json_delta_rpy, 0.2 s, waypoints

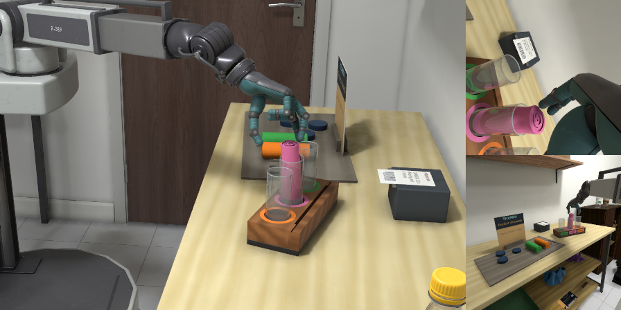R 692 -516 190, 14 -45 -88, 99 12 10, 67, tips 15 7 122, 24 88 123, 6 89 123, -9 31 78, -18 32 70. Base. Camera 605 -1795 668, 0 93 -38, 100 1 2

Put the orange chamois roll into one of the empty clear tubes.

{"arm": {"position": {"x": -11.6, "y": -4.5, "z": -35.5}, "rotation": {"roll": 0.1, "pitch": 0.1, "yaw": 0.0}, "thumb": {"thumb_x": 0.1, "thumb_y": -0.1, "thumb_z": 0.0}, "middle": {"middle_x": -0.7, "middle_y": 0.6, "middle_z": -0.1}, "ring": {"ring_x": -0.4, "ring_y": 0.4, "ring_z": -1.1}, "little": {"little_x": 0.2, "little_y": 0.3, "little_z": 0.8}}, "base": {"forward": -0.1, "left": 0.0, "turn_left": 0.0}}
